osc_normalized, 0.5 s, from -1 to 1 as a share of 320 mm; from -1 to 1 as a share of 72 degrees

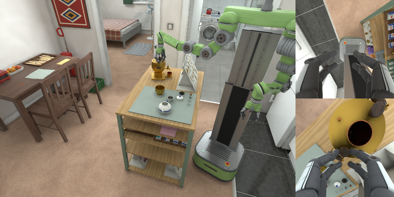R 60 -777 1081, 0 0 -100, -97 26 0, 21, tips 18 -19 147, 18 19 147, -18 15 145, -18 -15 145. L 238 133 936, 0 0 -100, 0 -100 0, 40, tips 18 28 146, 18 -28 146, -18 -28 146, -18 28 146. Base. Camera 1414 152 1794, -63 -51 -58, -62 78 -2

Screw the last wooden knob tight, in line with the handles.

[0.037, -0.035, -0.001, 0.006, -0.002, -0.764, 0.92, 0.000, 0.018, -0.006, 0.000, -0.028, -0.010, 0.000, -0.026, -0.009, 0.000, 0.026, -0.009, 0.000, 0.000, 0.000, 0.000, 0.000, 0.000, 0.37, 0.000, 0.000, 0.000, 0.000, 0.000, 0.000, 0.000, 0.000, 0.000, 0.000, 0.000, 0.000, 0.000, 0.000, 0.000]
